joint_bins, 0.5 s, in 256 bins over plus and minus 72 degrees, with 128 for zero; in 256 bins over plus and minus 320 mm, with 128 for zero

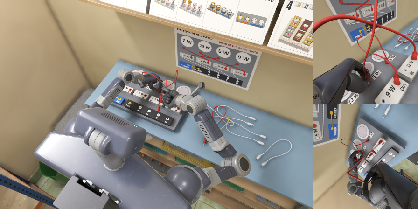R joints 28 61 -62 104 75 -63 156, 478 90 262, 16 98 8, 20 5 -98, 0, tips 18 38 106, 19 51 107, 7 45 63, -10 43 56, -22 42 51. L joints 50 51 -62 79 68 -61 -7, 595 189 63, 2 -33 -94, -92 37 -15, 5, tips 15 -37 124, 24 -58 126, 7 -56 125, -10 -43 56, -22 -42 51. Torso joints 527. Base. Camera -107 -304 1202, 44 33 -83, 48 -87 -9

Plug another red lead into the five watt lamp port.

128 128 128 128 128 128 128 0 128 128 128 128 128 128 128 128 128 128 128 128 128 128 128 128 127 128 128 128 128 127 0 128 124 126 128 130 127 128 129 127 128 128 128 128 128 128 128 128 128 128
